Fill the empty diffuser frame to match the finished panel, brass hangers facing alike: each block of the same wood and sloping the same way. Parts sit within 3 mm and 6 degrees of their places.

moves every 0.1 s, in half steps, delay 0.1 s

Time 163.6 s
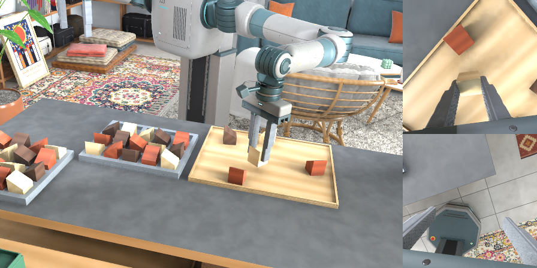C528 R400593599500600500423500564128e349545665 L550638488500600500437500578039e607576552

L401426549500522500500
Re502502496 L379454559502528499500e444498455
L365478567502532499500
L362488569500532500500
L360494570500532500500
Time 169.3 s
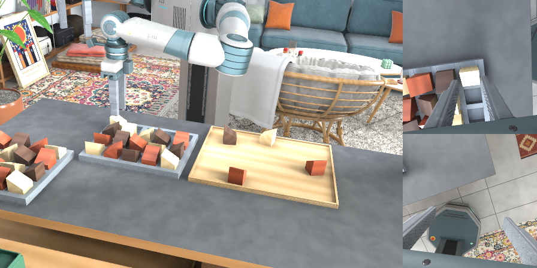C528 R400593599500600500423500564128e350545665 L448632535500600500520500598044e533576523

L609460426500456500500
L618482418500450500500
L622492415499448498500
L622496415499448498500
L622498415499448498500e604500520
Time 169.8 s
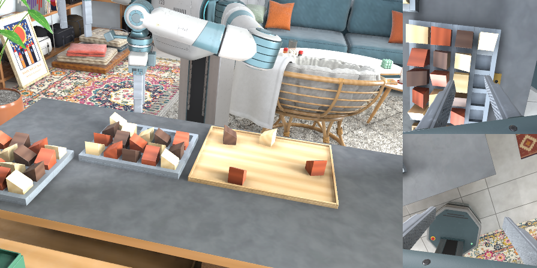C528 R400593599500600500423500564128e350545665 L469626521500600500491500600056e555575525

L622498415499446498500e599498523
L623498417500446500500e592492528
L623498417500446500500
L621498418500448500500
L620498416499448498500
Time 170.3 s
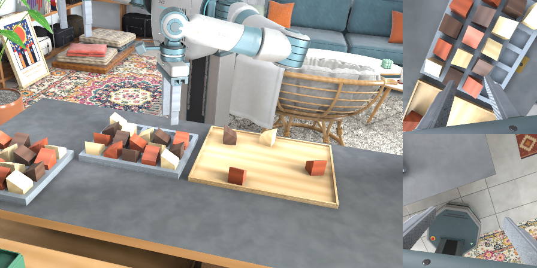C528 R400593599500600500423500564128e350545665 L490626506500600500459499591056e571574529

L620498416499446498500
L622500415499446498500
L623504417499446498500
L621512418499446498500
L616522421497448499500
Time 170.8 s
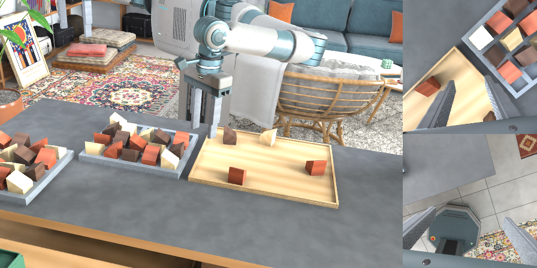C528 R400593599500600500423500564128e350545665 L514626489500600501430499571056e584575535

L602532430497448499500
L588540441497450499500
L562538459499458498500e514504508
L541532475499468498500
L522520486
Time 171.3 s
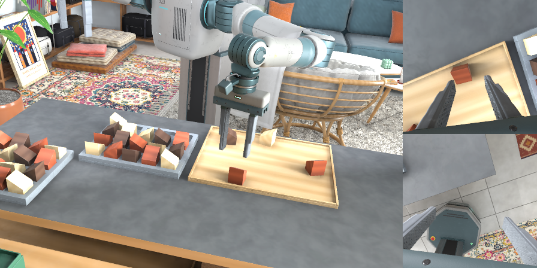C528 R400593599500600500423500564128e350545665 L534633475500600501409499541056e590576539

hold
hold
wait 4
L498496504
hold
hold
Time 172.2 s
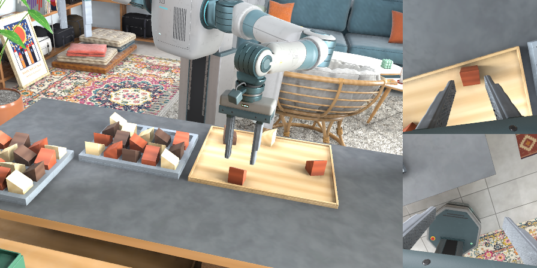C528 R400593599500600500423500564128e350545665 L536635474500600500407500536056e590576539

L498496504
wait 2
L499510503
L499524503498498501500
L500546504
L500560504
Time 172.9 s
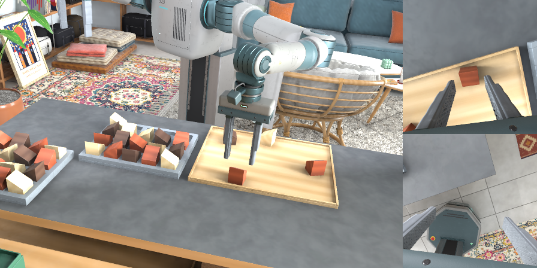C528 R400593599500600500423500564128e350545665 L535636474500600500407500536056e590577539

L500556504
L499544503500500500500
L499524503
hold
hold
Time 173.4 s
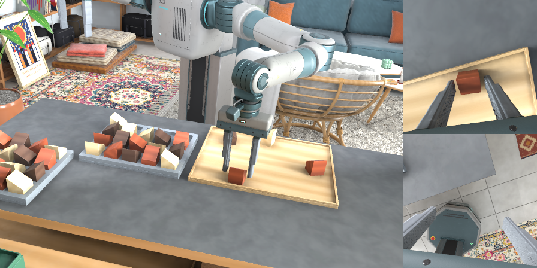C528 R400593599500600500423500564128e350545665 L535646474500600500407500535056e591579539

hold
L501498502500500500471
hold
hold
hold
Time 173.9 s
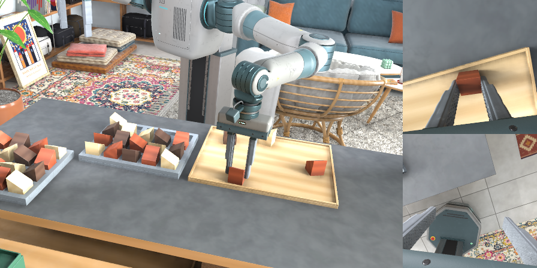C528 R400593599500600500423500564128e350545665 L535647474500600500407500535039e591579539

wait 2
L499480503
L499460503
L499422503
L496394505500502500500
L479384520500510500500
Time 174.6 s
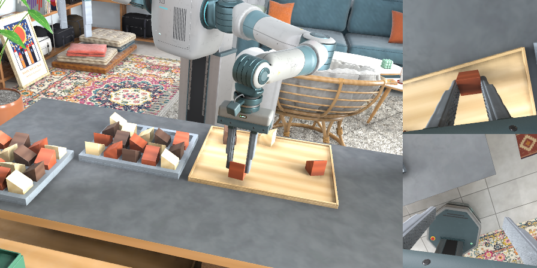C528 R400593599500600500423500564128e350545665 L535641474500600500407500536039e591578539

L457394536500520500500
Re501502497 L431424556500534500500e478478488
L413452572500544500500
L402474582500550500500
L397488587502552499500
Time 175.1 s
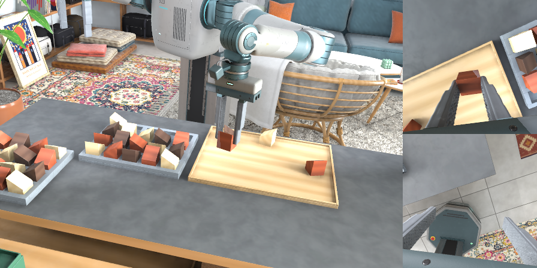C528 R400593599500600500423500564128e350545665 L525624482500600499414500552039e589574538

L395494588502552499500
L395496588502552499500
L395498588501554502500
L395498588501554502500e440498476
L395498588501554502500
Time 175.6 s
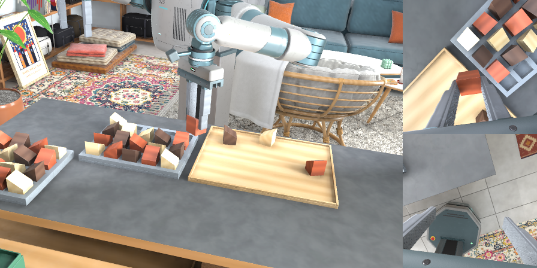C528 R400593599500600500423500564128e350545665 L503624500500600500441501580039e579574533

L394496587501554502500
L395496588500554500500
L394498587500552500500
L395500588500552500500
L395504588501552502500e404502477
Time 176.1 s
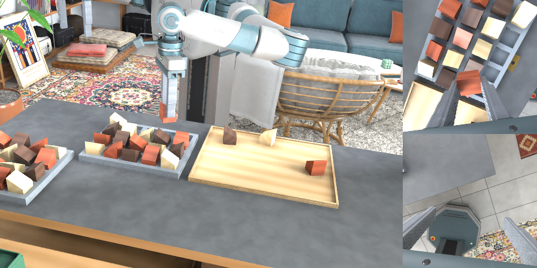C528 R400593599500600500423500564128e350544665 L484624514500600499469501595039e568574528

L398512586501554502500e400504479
L402520582500554500500e402506483
L413528572500552500500
L427532561500550500500
L447530544501542502500
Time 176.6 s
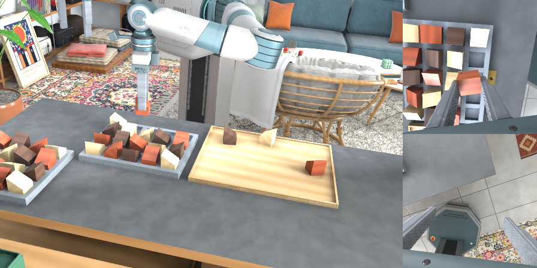C528 R400593599500600500423500564128e350544665 L464628531500600500508500600039e547576524

L467524530501532502500
hold
L494506509
hold
L499498503500502500500
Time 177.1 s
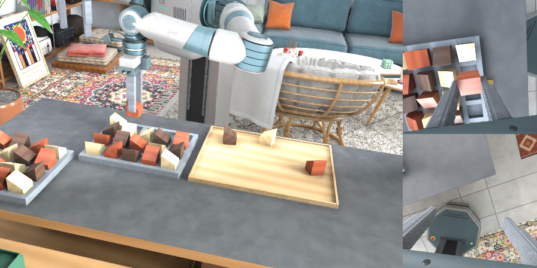C528 R400593599500600500423500564128e350544665 L459631534500600500522500598039e543578524

L499498503
hold
L499500503
L501510502
L501524502
L503544501
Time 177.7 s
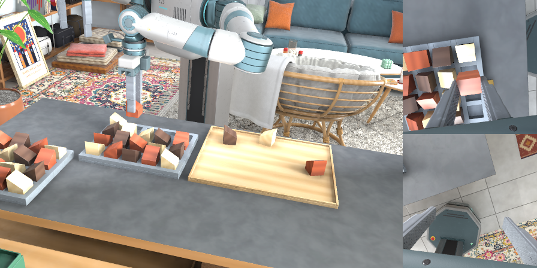C528 R400593599500600500423500564128e350544665 L459632534500600500522500597039e543578524

L501560502
L501558502
L502550503
L501536502
L502530503
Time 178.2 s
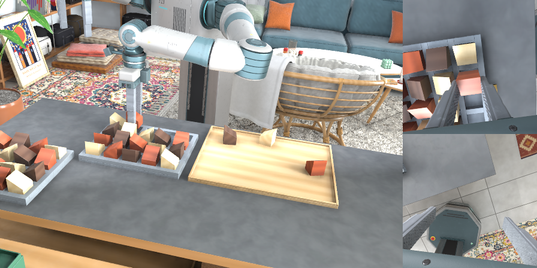C528 R400593599500600500423500564128e350544665 L459642534500600500522500597039e544584524

L499522503
L499518503
L499512503
hold
hold
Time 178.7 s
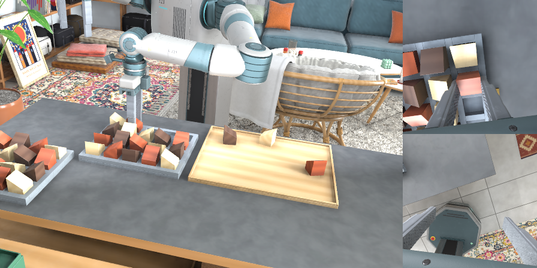C528 R400593599500600500423500564128e350544665 L459647534500600500522500597039e544586524

hold
hold
L501498502500500500510
L501498502500500500504
hold
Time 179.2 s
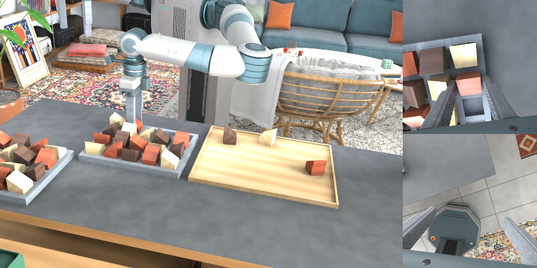C528 R400593599500600500423500564128e350544665 L459647534500600500522500597043e544586524

hold
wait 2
L499484503
L499464503
L499428503e491458496
L506398501e498446497
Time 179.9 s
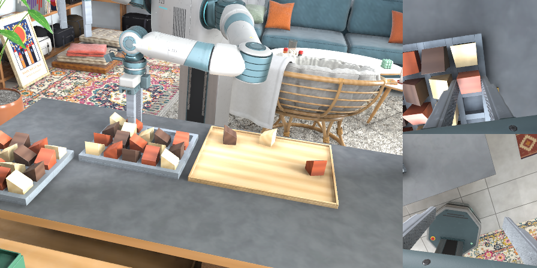C528 R400593599500600500423500564128e350544665 L459644534500600500522500597043e544585524

L535390500500498500500
L571400496500496500513
L608432492499492498500
L632458489500490500500
L645480488501490497500
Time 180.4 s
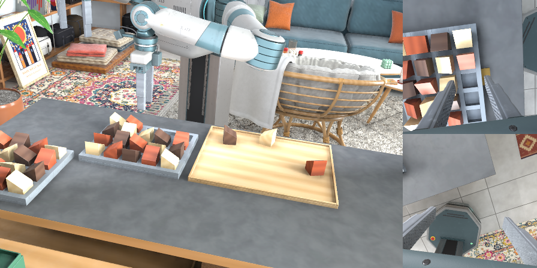C528 R400593599500600500423500564128e349544665 L470627533500600500520500598056e551576525

L648492488502490499500
L648496488502490499500
L648498488500490500500
L649500490499490498500
L649504490499490498500
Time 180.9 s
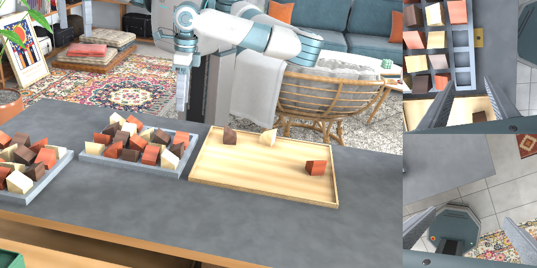C528 R400593599500600500423500564128e349544665 L501626530499600500513500599056e585575536

L648512488501490497500
L644522489501490497500
L629534491501488497500
L606540493500490500500
L578540497500490500500e560502555
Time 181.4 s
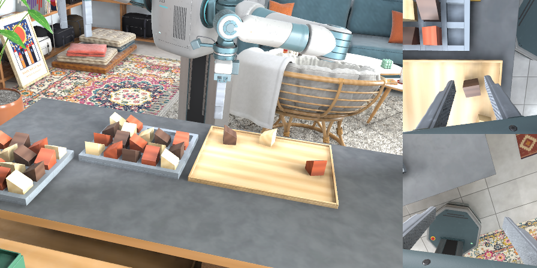C528 R400593599500600500423500564128e349544665 L526630528500600500506500600056e605574549

L550532497
L526520500
L513508502499498498500
hold
hold
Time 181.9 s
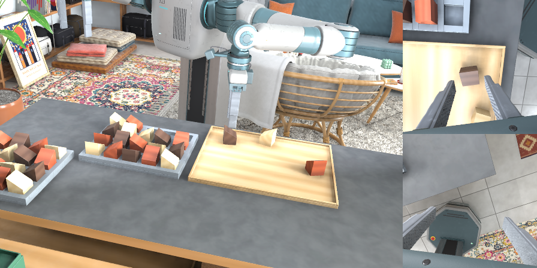C528 R400593599500600500423500564128e350545665 L534635527500600500503500600056e613574557

L499498503
hold
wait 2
L499510503
L499524503500502500500
L499546503
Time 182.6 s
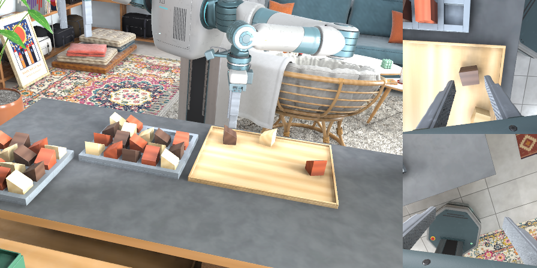C528 R400593599500600500423500564128e350545665 L534635527500600500502500600056e613574557

L498560501
L499558503
L501546502
hold
L501510502
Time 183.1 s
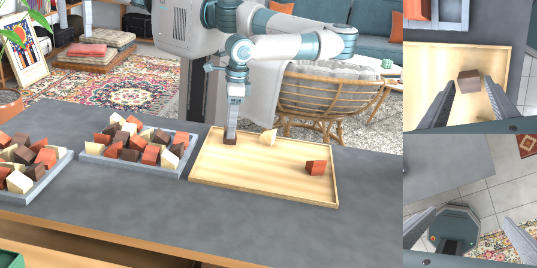C528 R400593599500600500423500564128e350545665 L534646527500600500503500600056e613575557

L499502503
hold
hold
L499498503500500500471
hold
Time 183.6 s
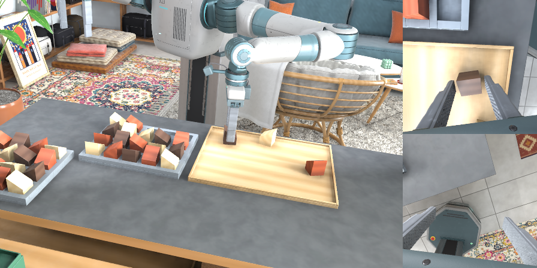C528 R400593599500600500423500564128e350545665 L534647527500600500503500600054e613575557

hold
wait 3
L499482503
L499462503
L499430503
L499406503498502501500
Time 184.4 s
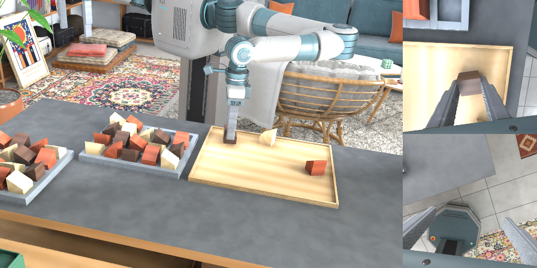C528 R400593599500600500423500564128e350545665 L534645527500600500503500600039e613575557

L495402503500508500500
L488410503500516500500
L472430503500528500500
L455446504500538500500
L440462506500544500500
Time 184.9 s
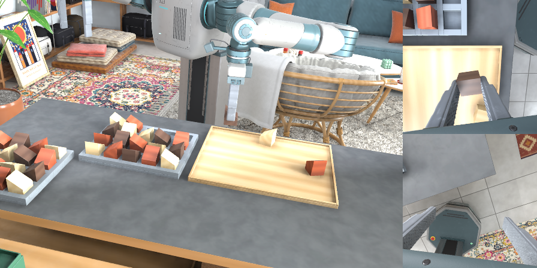C528 R400593599500600500423500564128e350545665 L532628527500600500512500599039e610574554

Re501502497 L431474507500548500500e439500446
L428484509500550500500e436500446
L425490509500552500500e433498449
L425492509500552500500e432500450
L425496509500552500500
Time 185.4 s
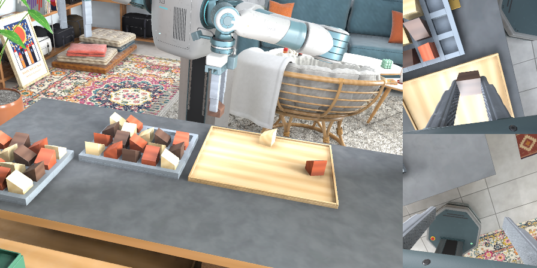C528 R400593599500600500423500564128e350545665 L519624528500600500544500590039e599574544

L425496509498552501500
L425498509498552501500
L425498509498552501500
L425498509500552500500
L424498507500552500500
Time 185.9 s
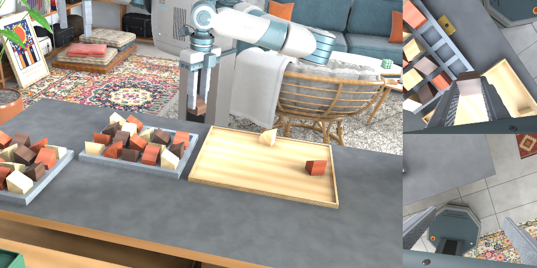C528 R400593599500600500423500564128e350545665 L506624529500600500570500572039e588574537

L424500507498552501500
L424502507498552501500
L425506509498552501500
L427508507500552500500
L428512509500552500500e429504476
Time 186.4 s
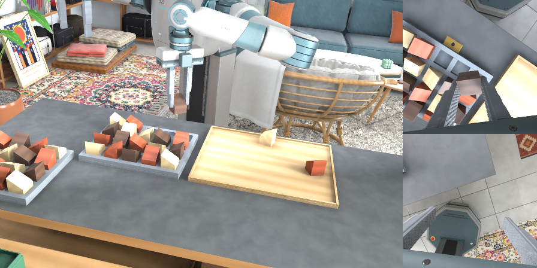C528 R400593599500600500423500564128e350545665 L490625530500600500592500540039e571576530

L434516508500552500500
L439518507499552503500
L448520507499552503500
L457520506499550503500
L465518505498548501500
